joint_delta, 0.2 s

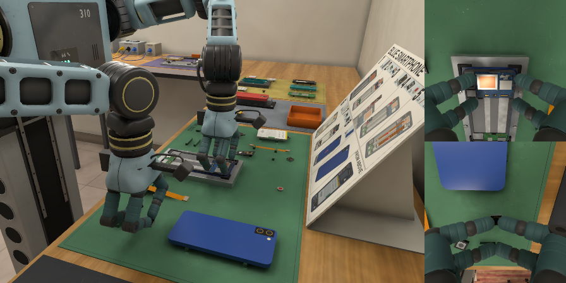R joints 94 63 -106 124 -96 79 -31, 390 -223 21, 0 0 -100, 3 -100 0, 3, tips 19 -8 109, 19 11 110, -19 6 107, -19 -6 107. L joints 106 9 -118 88 -73 66 -17, 456 -3 24, 1 0 -100, 1 -100 0, 45, tips 19 30 114, 19 -30 114, -19 -30 114, -19 31 114. Torso joints 655. Base. Camera 619 -554 349, -28 86 -42, 95 32 2

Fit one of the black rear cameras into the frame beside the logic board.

R504500504500506506499498t500506496i500491494m500495496r500505496 L500500500500500500500501t500500500i500500500m500500500r500500500 B500500500
